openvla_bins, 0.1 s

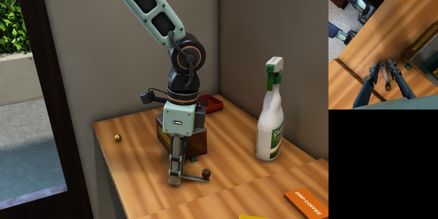R 28 142 731, -5 89 45, 20 -43 88, 32. Base. Camera 466, -7 -90 -43

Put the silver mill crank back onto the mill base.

128 128 128 128 128 128 16 128 128 128
